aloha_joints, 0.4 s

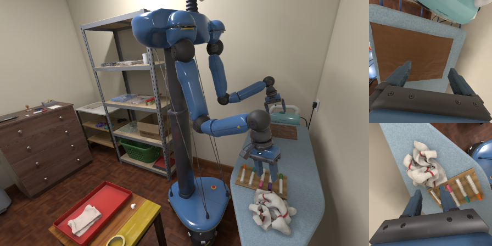R joints 25 13 104 5 -105 -91, 510 -391 1017, 22 -1 -97, -90 38 -21, 44. L joints 17 4 113 6 -99 -105, 500 323 1014, 33 0 -94, 94 0 33, 94. Torso joints 805. Base. Camera 515 -954 1476, -48 77 -41, 86 50 -8
[0.303, 0.075, 1.981, 0.103, -1.731, -1.839, 1.00, 0.431, 0.228, 1.814, 0.092, -1.834, -1.583, 0.47, 0.805, 0.000, 0.000, 0.000]

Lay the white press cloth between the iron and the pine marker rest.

[0.304, 0.075, 1.981, 0.103, -1.731, -1.840, 1.00, 0.543, 0.325, 1.649, 0.091, -1.822, -1.568, 0.47, 0.805, 0.000, 0.000, 0.000]
